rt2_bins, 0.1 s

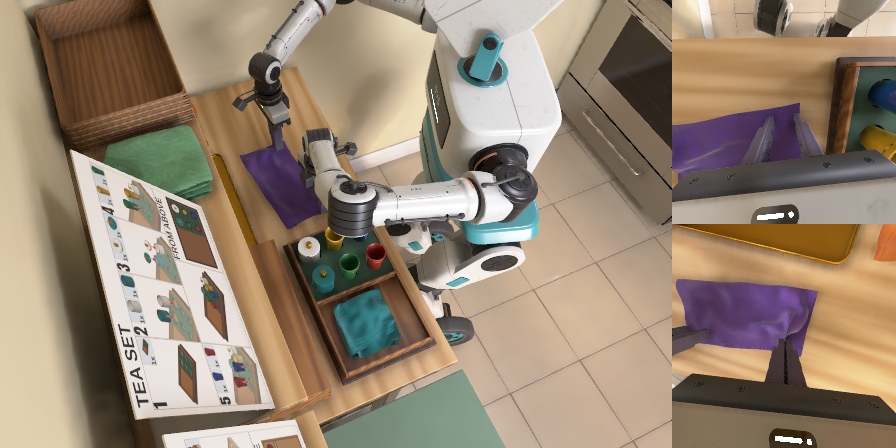R 506 -153 45, -5 10 -99, 42 -90 -11, 2. L 402 23 14, 0 -1 -100, -47 89 -1, 37. Base. Camera 437 776 1230, -6 -49 -87, -100 7 3

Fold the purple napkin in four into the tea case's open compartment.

0 129 130 130 132 129 124 255 128 128 128 128 128 128 181 128 128 128
